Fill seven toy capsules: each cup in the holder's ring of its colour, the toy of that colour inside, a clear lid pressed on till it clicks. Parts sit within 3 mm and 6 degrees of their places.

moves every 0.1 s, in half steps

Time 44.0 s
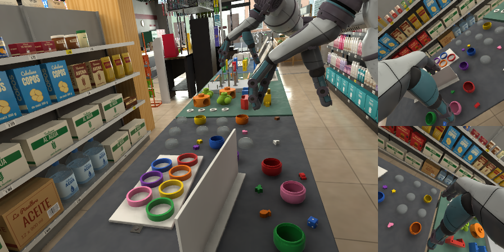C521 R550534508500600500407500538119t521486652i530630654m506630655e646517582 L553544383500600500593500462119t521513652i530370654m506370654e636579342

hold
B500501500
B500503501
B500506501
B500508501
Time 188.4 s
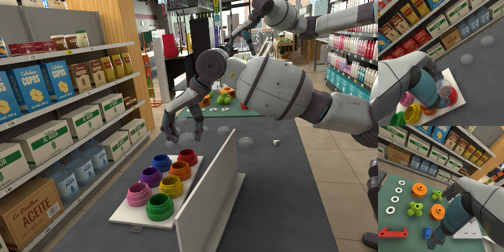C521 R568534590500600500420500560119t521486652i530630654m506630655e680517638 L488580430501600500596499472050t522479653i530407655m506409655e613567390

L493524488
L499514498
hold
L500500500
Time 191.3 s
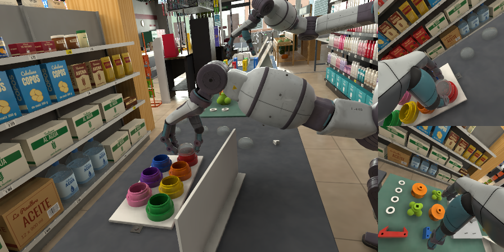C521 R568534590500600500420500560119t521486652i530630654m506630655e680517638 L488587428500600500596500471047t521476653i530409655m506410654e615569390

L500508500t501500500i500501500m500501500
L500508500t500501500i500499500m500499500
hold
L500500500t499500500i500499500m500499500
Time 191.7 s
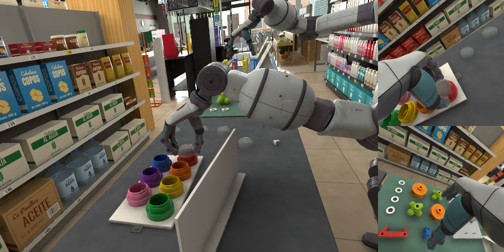C521 R568534590500600500420500560119t521486652i530630654m506630655e680517638 L488588428500600500596500471051t521479653i530407655m506409655e615569390

L501496502i500499500m500499500
L500486500t500504500i500495500m500494500
L501476502t501508500i499491500m500489500
L501464506t501510500i499489500m500488500
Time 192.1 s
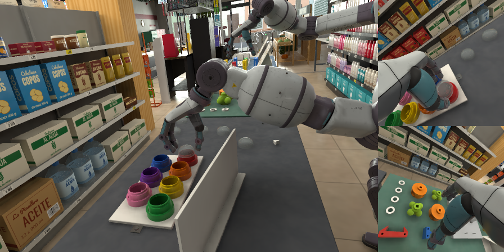C521 R568534590500600500420500560119t521486652i530630654m506630655e680517638 L488585428500600500596500471063t521484653i530400655m506401655e615568390

L504458519500496500500t501510500i500490500m500489500
L509456543500492500500t500508500i500492500m500492500
L517460569500486500500e483506526
L520470590500482500500t500502500
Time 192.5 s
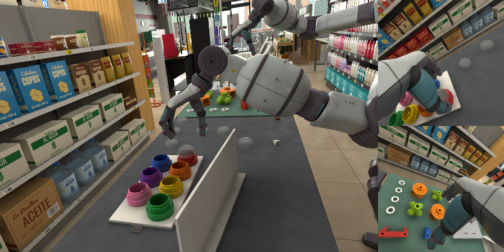C521 R568534590500600500420500560119t521486652i530630654m506630655e680517638 L490577438500600500598500478082t521493653i530391655m505391655e612568392

L523482600500480500500
L524492606499480498500
L524498606499480498500
L524502606500480500500
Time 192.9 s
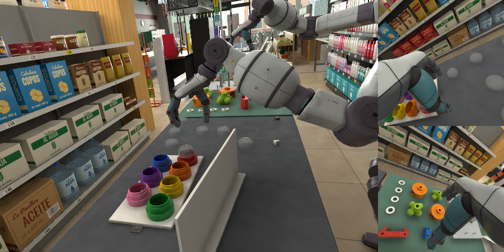C521 R568534590500600500420500560119t521486652i530630654m506630655e680516638 L495575459501600500600499493082t521493653i530391655m505391655e608571401

L524508606500480500500
L523512604500480500500
L522516603500482500500
L523526595500482500500
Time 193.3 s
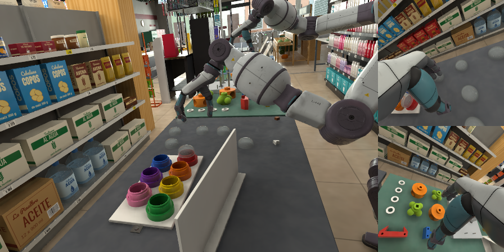C521 R568534590500600500420500560119t521486652i530630654m506630655e680516638 L500578480500600500600500506082t521493653i530391655m505391655e605576415

L519534584500484500500
L515540563500488500500
L510540541500492500500
L505534520
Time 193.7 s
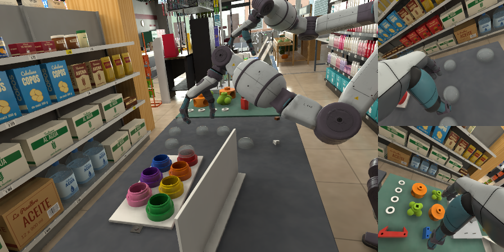C521 R568534590500600500420500560119t521486652i530630654m506630655e680516638 L503585492500600500599500515082t521493653i530391655m506391655e605581425

L502526508
L501514502
L500506500
hold
hold
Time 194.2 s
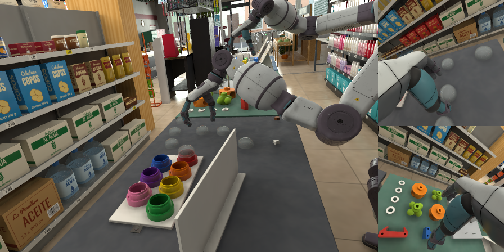C521 R568534590500600500420500560119t521486652i530630654m506630655e680516638 L503588492500600500599500515082t521493653i530391655m506391655e606582426

L500530500t500496500i500502500m500504500
L501556497499500498500t500493500i500505500m500507500
L502560499t500490500i500508500m500510500
L500538500t500489500i500510500m500511500
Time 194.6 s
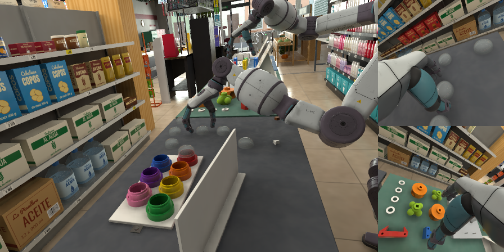C521 R568534590500600500420500560119t521486652i530630654m506630655e680517638 L503596492501600499599499515070t521487653i530395655m506397655e609585425

L501518502t500490500i500510500m500505500
L502508499t500497500i500504500m500506500
Lt500498500i500505500
Lt500498500i500504500
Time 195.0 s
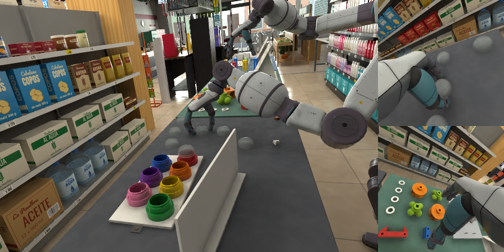C521 R569534590500600500420500560119t521486652i530630654m506630655e680516638 L503598492501600499599499515055t521480653i530403655m506406655e610585425

Lt500496499i500506499m500502499
L500500500t501487498i500510498m500505498
L500494500t501489499m500504499
L500486500
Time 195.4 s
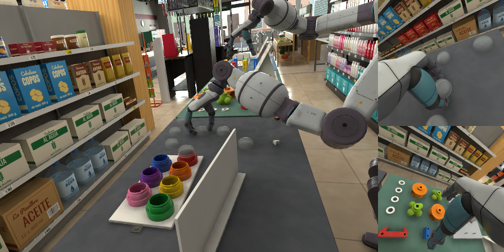C521 R568534590500600500420500560119t521486652i530630654m506630655e680517638 L503598492501600499599499515047t521476653i530407654m506409654e610585425

L498470492t501493499i500506499
L494456478500502500500t501495499i500505500m500501500
L488446451500508500500t500497500i500503500m501500500
L482446425500512500500t500499500m500499500
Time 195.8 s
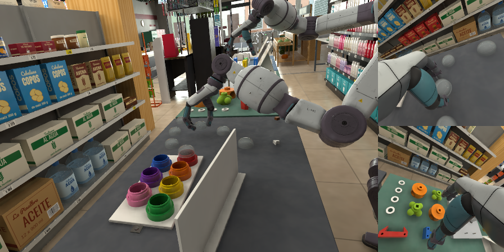C521 R568534590500600500420500560119t521486652i530630654m506630655e680517638 L502591488501600499599500512047t521476653i530408655m506410654e608582422

L477452405500514500500i500502500
L474460395500516500500t501500500i500501500
L473468389500516500500
L473474389502516499500
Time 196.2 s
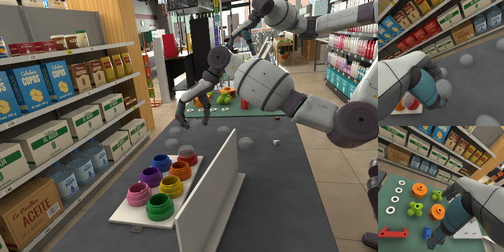C521 R568534590500600500420500560119t521486652i530630654m506630655e680517638 L497582467500600499600500502049t522478653i530407655m506409654e608576408

L473478389502516499500i500501500
L473480389500516500500t499500500
L472482387500516500500m500499501
L472486387501516502500
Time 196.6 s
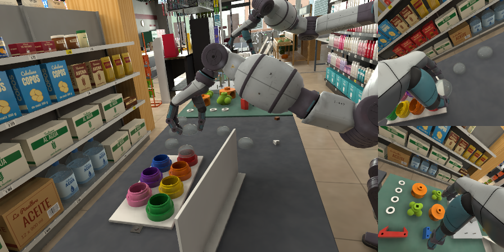C521 R568534590500600500420500560119t521486652i530630654m506630655e680517638 L491578445501600499599499490050t521478653i530407655m506409654e610569396

L472490387501516502500
L473494389500516500500t501500500
L473500393498516501500
L475510401498514501500
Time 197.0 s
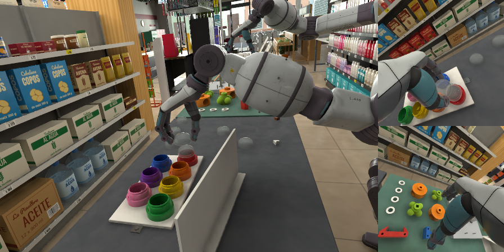C521 R568534590500600500420500560119t521486652i530630654m506630655e680517638 L485576422501600499598499478051t521479653i530407655m506408655e612563388

L481522419500510500500
L486528439500508500500
L492530466
L496526486
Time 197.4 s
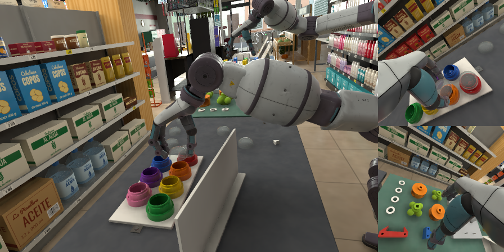C521 R568534590500600500420500560119t521486652i530630654m506630655e680517638 L482581409501600500596499472051t522479653i530407655m506408655e613561385

L498516497
L500506500
hold
hold
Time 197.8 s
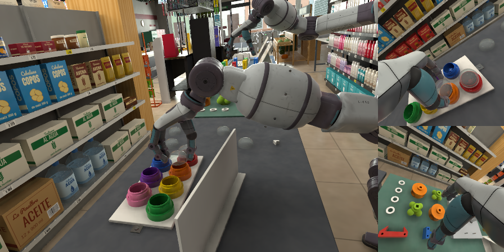C521 R568534590500600500420500560119t521486652i530630654m506630655e680517638 L482584409500600499596499472051t522479653i530407655m506408655e613562385

L500500500500502500500
hold
Lt500499500
hold
L500506500
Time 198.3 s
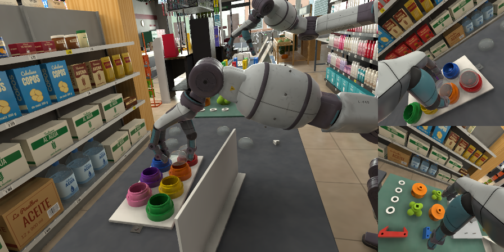C521 R568534590500600500420500560119t521486652i530630654m506630655e680517638 L482584409500600499596499471051t522479653i530407655m506408655e613562385

L501516497
L501524497
L501524497
L500516500
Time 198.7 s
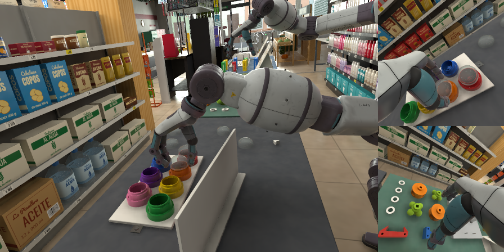C521 R568534590500600500420500560119t521486652i530630654m506630655e680517638 L482588408500600499596499472051t522479653i530407655m506408655e614563386

hold
hold
hold
L501506502502498499500t500491499i500504499m500502499
L501510502t501481497i500511498m500506498
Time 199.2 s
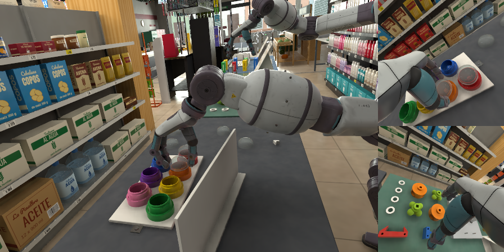C521 R568534590500600500420500560119t521486652i530630654m506630655e680516638 L482588408500600500596499472050t521478653i530407655m506408655e614564386

L500514500t502472493i499517496m500509497
L500518500t503471493i499519496
Lt503471493i499521496m501509498
L500514500
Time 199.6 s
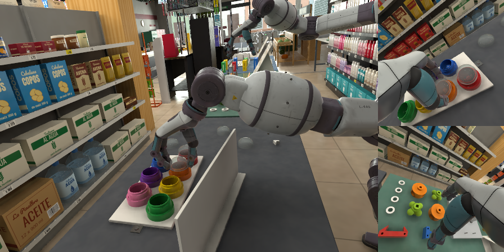C521 R569534590500600500420500560119t521486652i530630654m506630655e680517638 L482589408500600500596500472046t521475653i530408654m505410654e614564386

L500498500
L500486500t504471493
L500484500
hold
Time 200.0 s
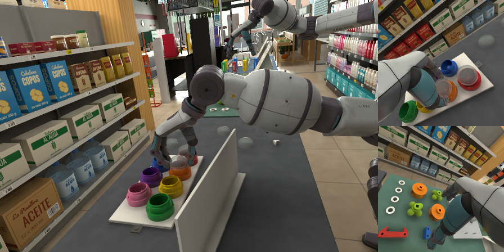C521 R568534590500600500420500560119t521486652i530630654m506630655e680517638 L482588408501600500596499472046t521476653i530408655m506410654e614563386

L500496500
hold
hold
hold
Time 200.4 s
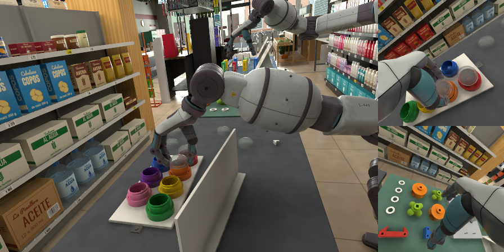C521 R568534590500600500420500560119t521486652i530630654m506630655e680517638 L482587408501600500596499472046t521476653i530408655m506411654e614563386

hold
L500506500t503473494i500519496m500508498
L500510500501500502500t501488498i500508499m500503499
L500510500t500501500i499500500m501500500
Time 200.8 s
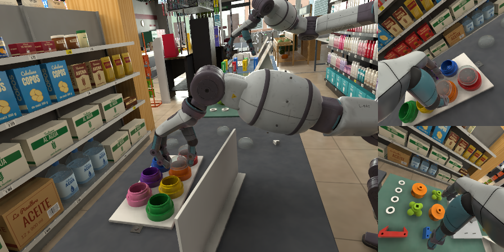C521 R568534590500600500420500560119t521486652i530630654m506630655e680516638 L482588409500600500596500472047t521476653i530408655m506410654e614564386

Li499499500m500499500
L500498500i500499500m500499500
L502494499t501500500i500499500m500499500
L502486499t500501500i500498500m500498500
